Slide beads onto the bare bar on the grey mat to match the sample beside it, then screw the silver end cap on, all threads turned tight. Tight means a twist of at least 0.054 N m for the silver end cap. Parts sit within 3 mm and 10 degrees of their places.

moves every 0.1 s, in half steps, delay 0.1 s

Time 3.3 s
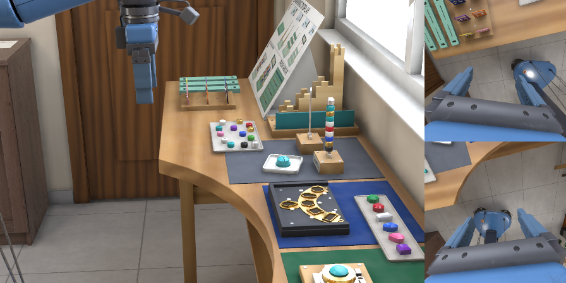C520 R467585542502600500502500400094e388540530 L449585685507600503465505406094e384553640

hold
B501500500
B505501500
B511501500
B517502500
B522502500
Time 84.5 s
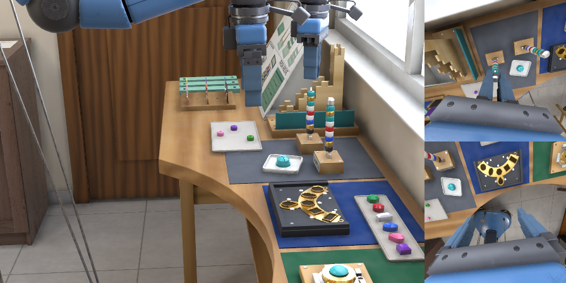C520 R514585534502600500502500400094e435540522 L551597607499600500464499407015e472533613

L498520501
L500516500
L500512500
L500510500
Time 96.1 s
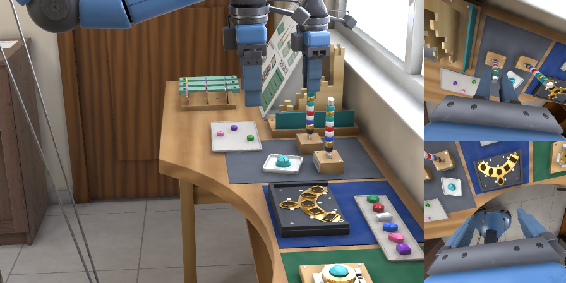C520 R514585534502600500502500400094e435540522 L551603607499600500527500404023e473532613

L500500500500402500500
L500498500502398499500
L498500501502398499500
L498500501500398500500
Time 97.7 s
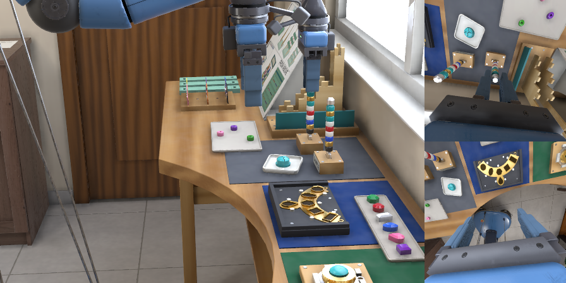C520 R514585534502600500502500400094e435540522 L551603607500600500478500598023e472532613

L500498500500396500500
L500498500500396500500
L500500500500398500500
L500500500500398500500
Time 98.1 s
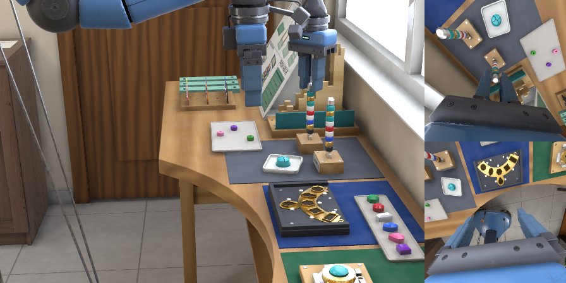C520 R514585534502600500502500400094e435540522 L551603607499600500416499554023e473532613

L500500500500398500500
L500498500500406500500
L500498500500440500500
hold
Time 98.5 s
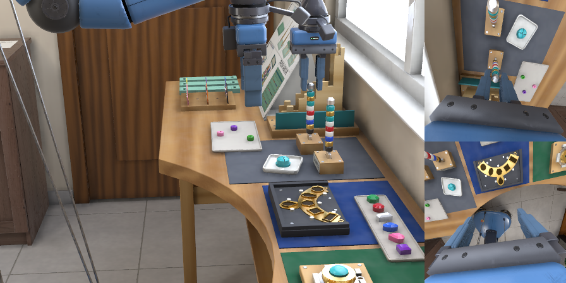C520 R514585534502600500502500400094e435540522 L551603607499600500400499493023e473532613

hold
L498500501502500499477
hold
hold
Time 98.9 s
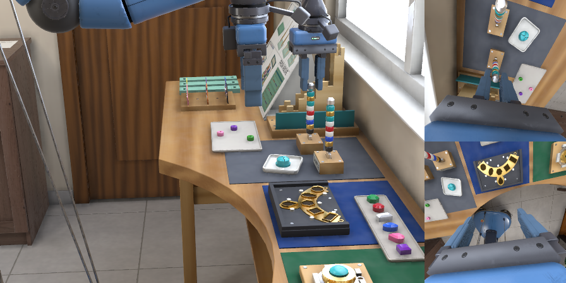C520 R514585534502600500502500400094e435540522 L551603607499600501400500491023e473532613

hold
hold
hold
L500498500500508500500
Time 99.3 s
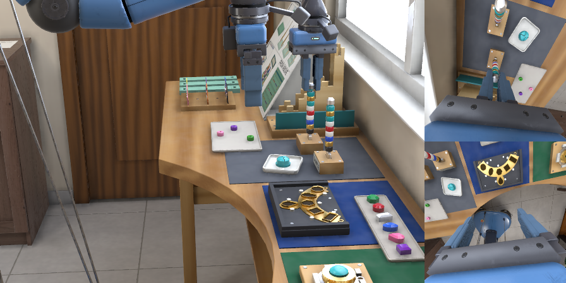C520 R514585534502600500502500400094e435540522 L551603607500600501400500491015e473532613

L500498500498544501500
L500498500498582501500
L499500498500598500500
L499500498500602500500
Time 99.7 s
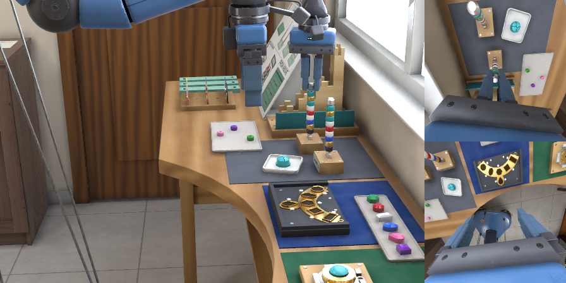C520 R514585534502600500502500400094e435540522 L551603607499600500409499542015e473532613

L498498501498602501500
L498498501498602501500
L500500500500602500500
L500500500500602500500
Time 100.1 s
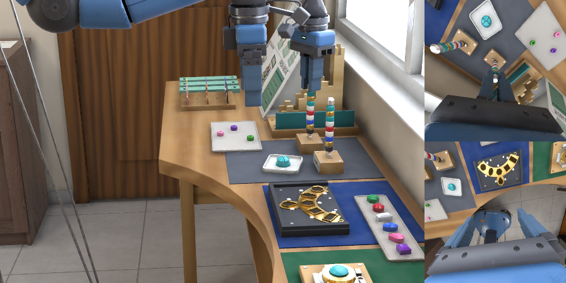C520 R514585534502600500502500400094e435540522 L551603607500600500465500594015e473532613

L498498501500602500500
L498498501500602500500
L500500500500602500500
L500500500500602500500
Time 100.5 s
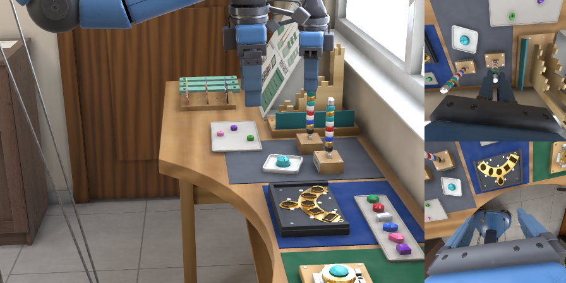C520 R514585534502600500502500400094e435540522 L551603607500600500540500592015e472533613

L498498501500604500500
L500498500500602500500
L500500500500602500500
L500500500500602500500
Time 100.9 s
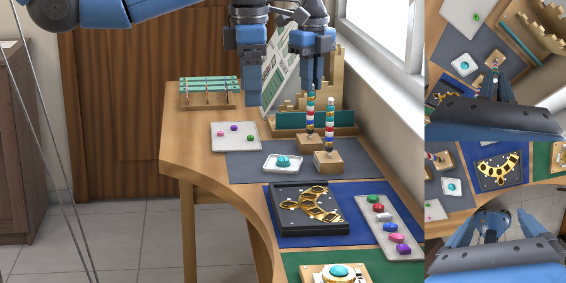C520 R514585534502600500502500400094e435540522 L551603607500600500593500537015e472533613

L500498500500602500500
L500498500500602500500
L500498500500602500500
L500498500500604500500
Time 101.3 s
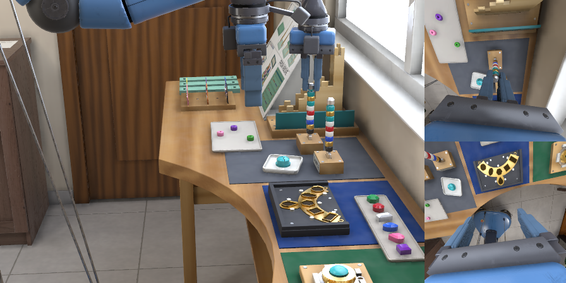C520 R514585534502600500502500400094e435540522 L551603607500600500592500461015e472532613

L500500500500602500500
L500500500500602500500
L500498500500602500500
L500498500500596500500
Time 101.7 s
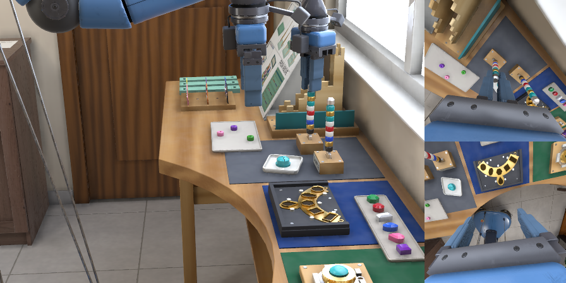C520 R514585534502600500502500400094e435540522 L551603607500600500538500408015e473532613

L500500500500560500500
hold
hold
hold
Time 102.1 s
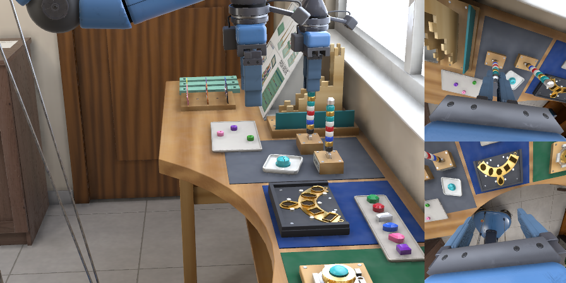C520 R514585534502600500502500400094e435540522 L551603607499600500513500401015e473532613

L498498501500500500510
L500498500500500500508
hold
hold
hold
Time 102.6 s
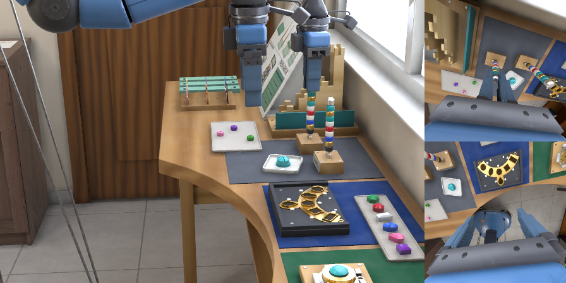C520 R514585534502600500502500400094e435540522 L551603607499600500513500401017e473532613

L498500501
L498500501500476500500
L498500501500434500500
L500500500500406500500
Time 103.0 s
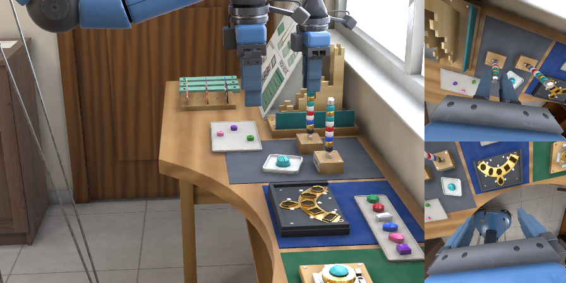C520 R514585534502600500502500400094e435540522 L551603607499600500527500404023e473532613

L500500500500396500500
L500498500502396499500
L498498501502396499500
L498498501500394500500
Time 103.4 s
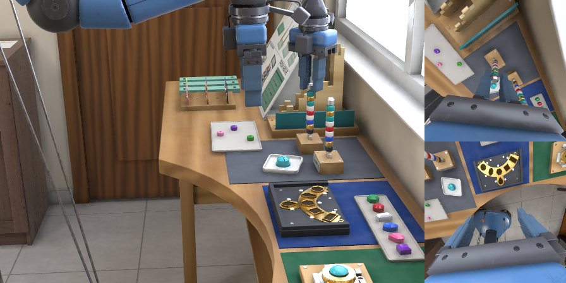C520 R514585534502600500502500400094e435540522 L551603607500600500587500450023e473532613

L500500500500394500500
L500500500500396500500
L500500500500396500500
L498498501500394500500
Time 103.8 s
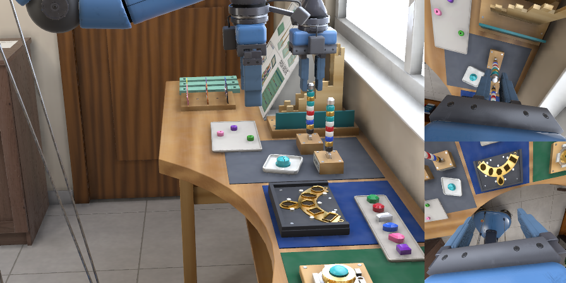C520 R514585534502600500502500400094e435540522 L551603607500600500596500527023e473532613

L498498501500394500500
L500500500500396500500
L500500500500396500500
L499498498500396500500
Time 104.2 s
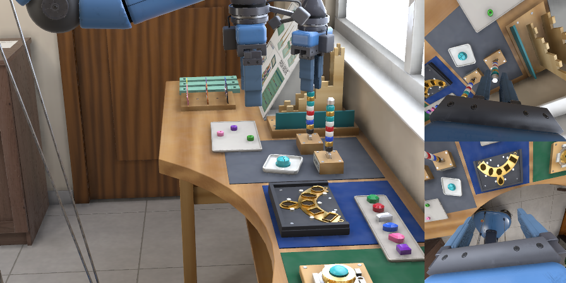C520 R514585534502600500502500400094e435540522 L551603607500600500547500588023e472533613

L499498498500394500500
L500500500500394500500
L498500501500396500500
L498500501500396500500
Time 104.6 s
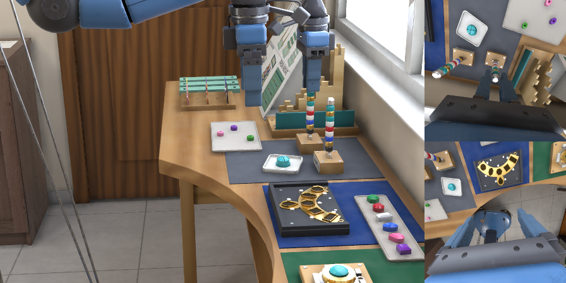C520 R514585534502600500502500400094e435540522 L551603607500600500470500595023e472533613

L500500500500394500500
L500498500500394500500
L500498500500394500500
L500500500500396500500
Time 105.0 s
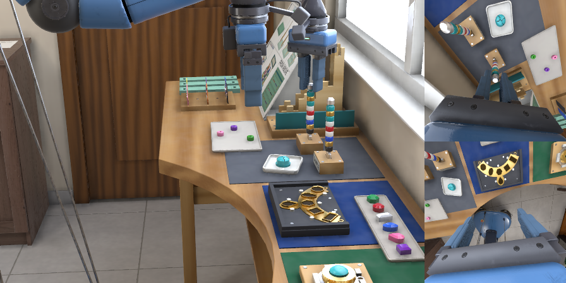C520 R514585534502600500502500400094e435540522 L551603607500600500410500544023e472533613

L500500500500396500500
L500498500500394500500
L500498500500394500500
L500500500500420500500
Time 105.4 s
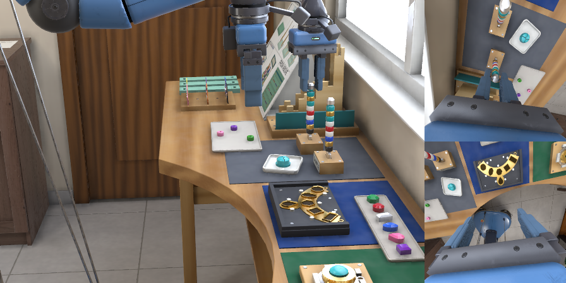C520 R514585534502600500502500400094e435540522 L551603607500600500406500466023e473532613

L500500500500462500500
hold
hold
L500498500500500500492
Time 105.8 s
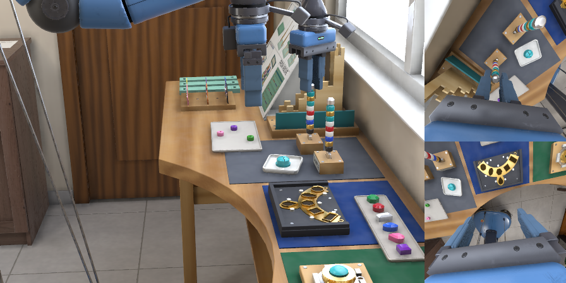C520 R514585534502600500502500400094e435540522 L551603607500600500418500442023e473532613

hold
hold
hold
hold
L500500500500502500493
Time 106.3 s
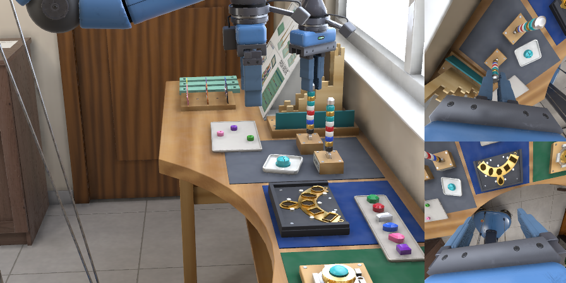C520 R514585534502600500502500400094e435540522 L551603607500600500418500442016e473532613

hold
hold
L498500501500524500500
L498500499500568500500
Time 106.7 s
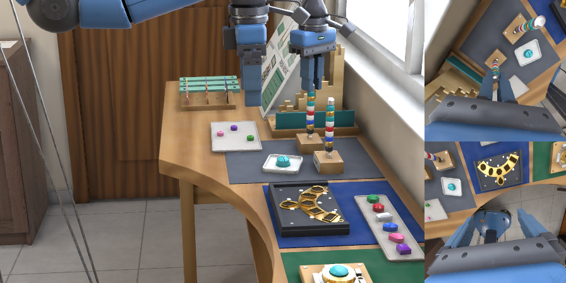C520 R514585534502600500502500400094e435540522 L551603607500600500414500449015e473532613

L498500499500598500500
L498500501500606500500
L500500500500608500500
L500500500500608500500
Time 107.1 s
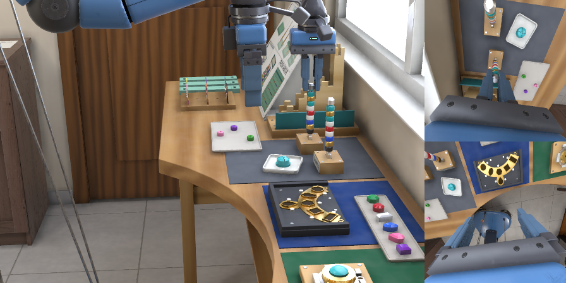C520 R514585534502600500502500400094e435540522 L551603607500600500403500524015e472533613

L498500501500608500500
L498500501500610500500
L500500500500610500500
L500500500501608502500
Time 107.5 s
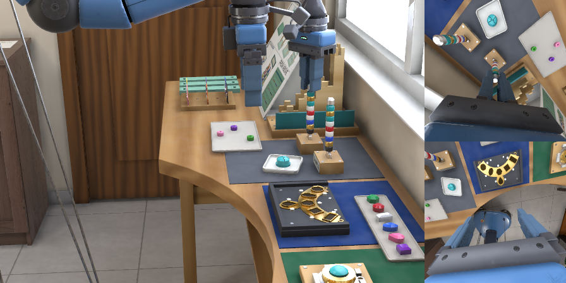C520 R514585534502600500502500400094e435540522 L551603607500600500452500588015e472533613

L501500502500608500500
L501500502500608500500
L500500500500608500500
L500500500500610500500
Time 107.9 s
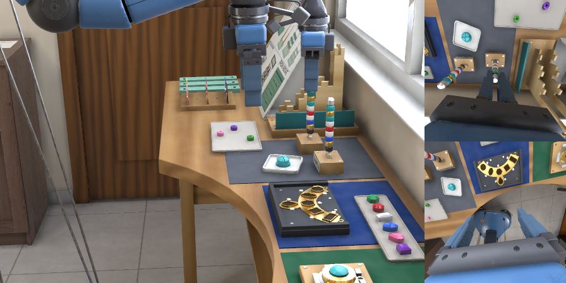C520 R514585534502600500502500400094e435540522 L551603607500600500532500595015e473532613

L500500500500610500500
L500500500500608500500
L500500500500608500500
L500500500500608500500
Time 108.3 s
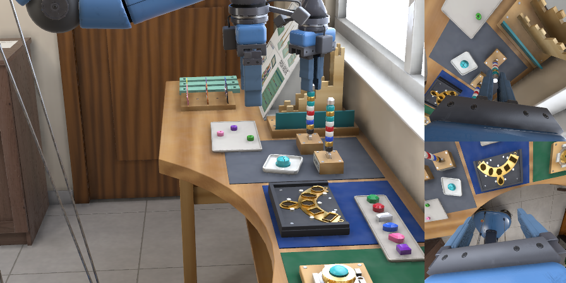C520 R514585534502600500502500400094e435540522 L551603607499600500591500540015e473532613

L500500500500608500500
L500500500500610500500
L500500500500600500500
L500500500500584500500
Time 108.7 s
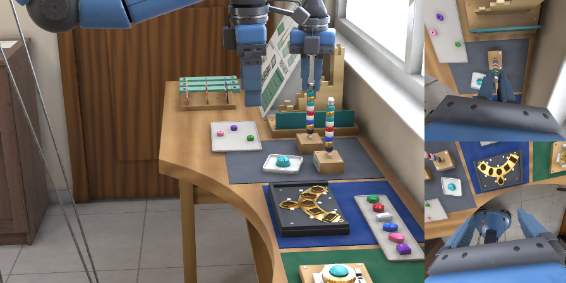C520 R514585534502600500502500400094e435540522 L551603607500600500593501463016e473532613

L500500500500568500500
L500500500498556501500
L500500500498544501500
L500500500500534500500
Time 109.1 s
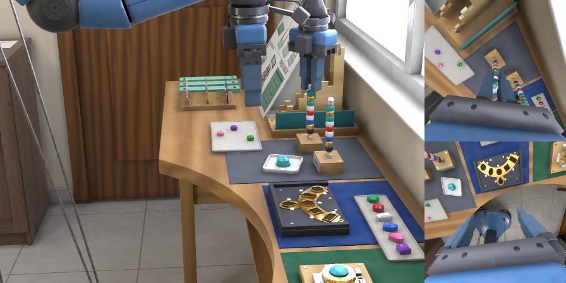C520 R514585534502600500502500400094e435540522 L551603607499600500569500427016e473532613

L500500500500524500500
hold
hold
L498500501500532500500
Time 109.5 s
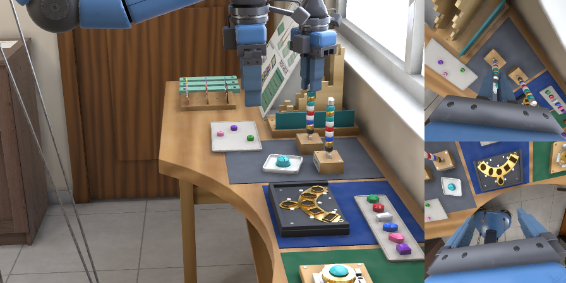C520 R514585534502600500502500400094e435540522 L551603607499600500561500421015e473532613

L500500500500560500500
L500500500500558500500
L500498500499542498500
L498498501499522498500
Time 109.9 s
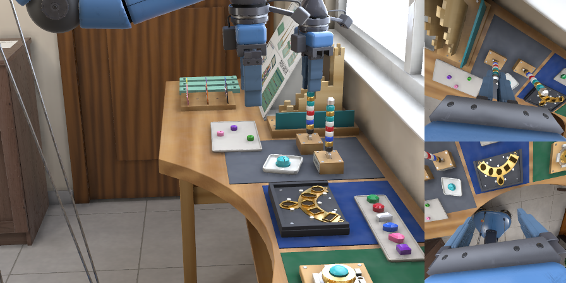C520 R514585534502600500502500400094e435540522 L551603607500600500526500403015e473532613

L500498500500508500500
hold
hold
L500498500500500500520
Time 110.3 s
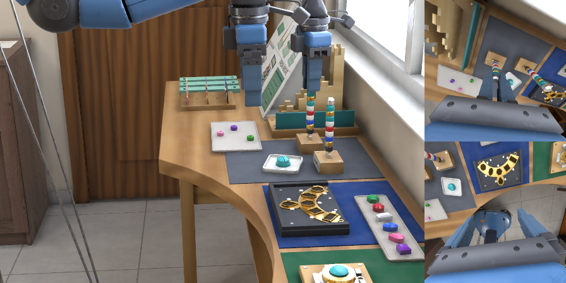C520 R514585534502600500502500400094e435540522 L551603607500600500523500403015e473532613

hold
hold
hold
hold
hold
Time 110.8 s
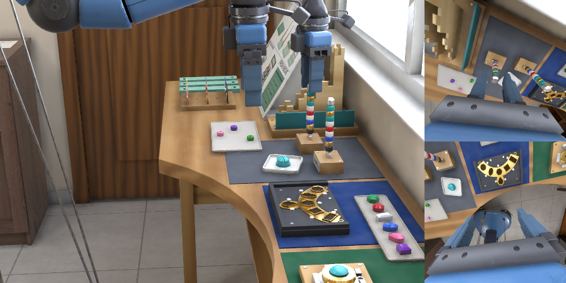C520 R514585534502600500502500400094e435540522 L551603607500600500523500403035e473532613

L498496501500500500503
L498474501
L496450499
L471438502
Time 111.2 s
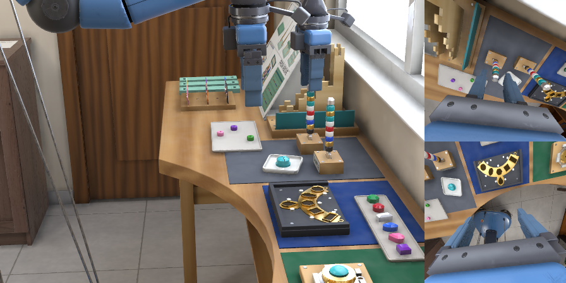C520 R514585534502600500502500400094e435540522 L551599607500600500523500403038e472533613

L441438504
L415460508
L400484507500500500503
L413496508
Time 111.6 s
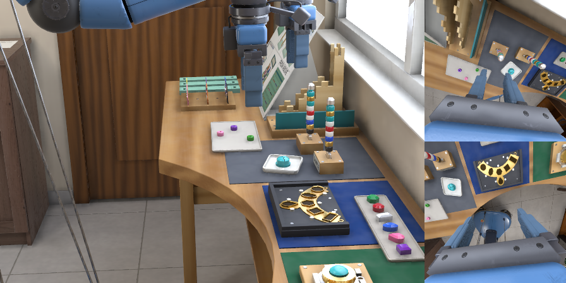C520 R514585534502600500502500400094e435540522 L538589608500600500523500403038e456545615

L439498505
L470500502
hold
hold
